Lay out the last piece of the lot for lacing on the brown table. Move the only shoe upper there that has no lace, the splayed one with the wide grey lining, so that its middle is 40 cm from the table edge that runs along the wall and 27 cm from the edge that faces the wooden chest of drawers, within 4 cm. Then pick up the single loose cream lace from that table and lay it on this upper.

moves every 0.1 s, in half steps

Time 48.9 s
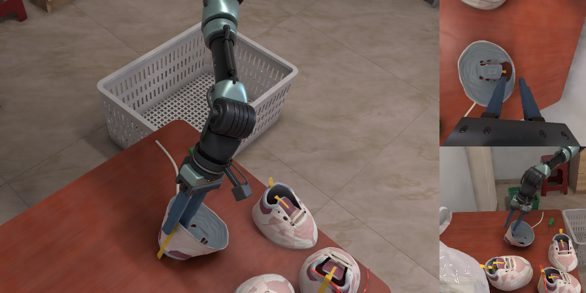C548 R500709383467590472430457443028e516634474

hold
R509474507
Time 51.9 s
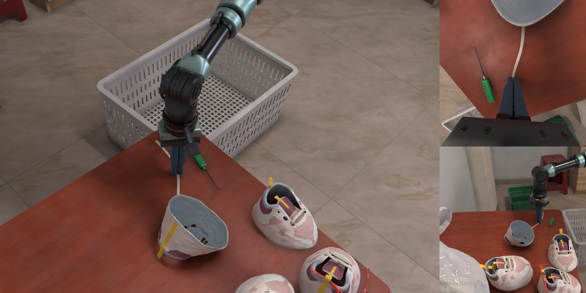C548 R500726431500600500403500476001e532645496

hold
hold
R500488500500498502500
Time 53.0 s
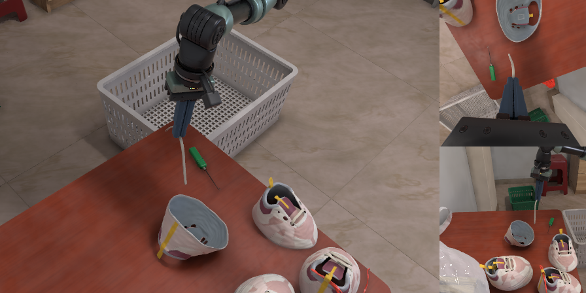C548 R499691427488599495408487464001e539646496

R513452433496480506500
R516468415496478506500
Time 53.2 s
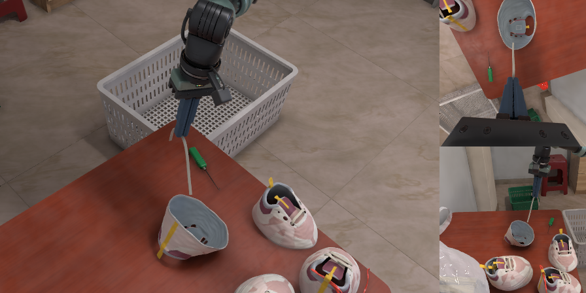C548 R501686420485599493411484458001e527643495

R518482407498478504500
R518492407498478502500
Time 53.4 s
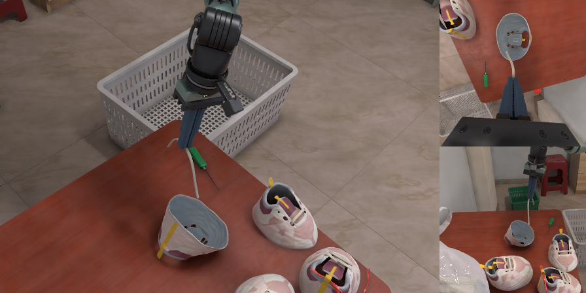C548 R503683410484598492415482450001e518639488

R517496421496482502500
R512500441496486502500
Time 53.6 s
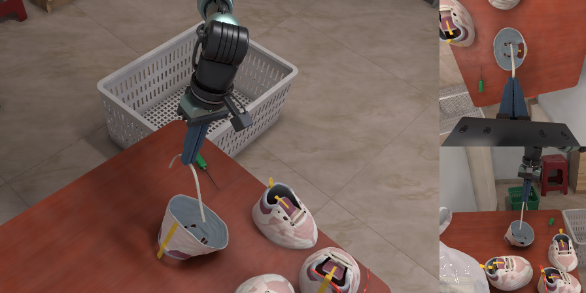C548 R505683401483598490419481444001e514636481

R506500468498492500500
R501500490
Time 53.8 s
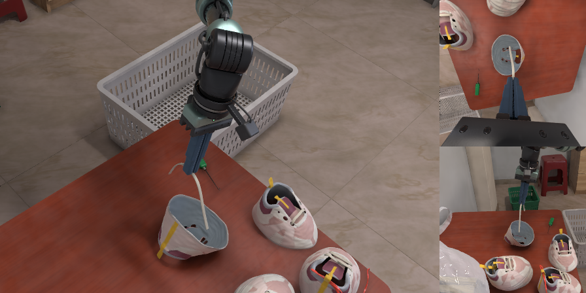C548 R505683397483598489421480442001e513634478

hold
hold
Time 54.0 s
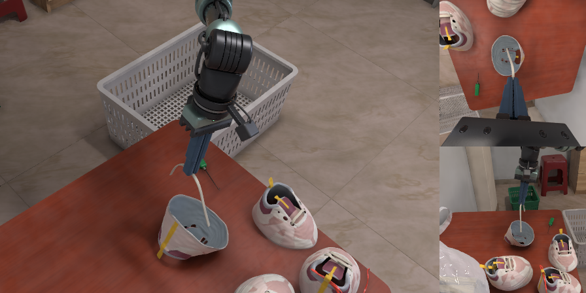C548 R505683396484598489421480442001e513634478

hold
hold
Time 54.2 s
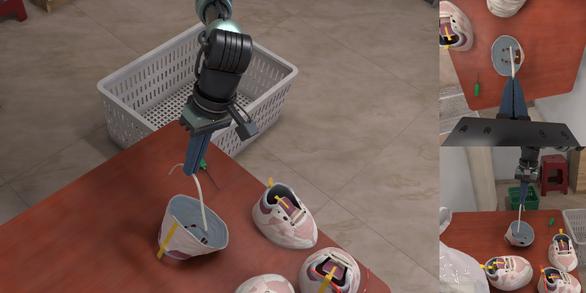C548 R505683397484598488421480442001e513634478

hold
hold
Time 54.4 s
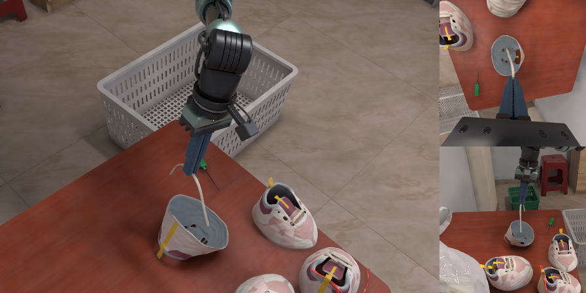C548 R505683397484598488421480442001e513634478

hold
hold
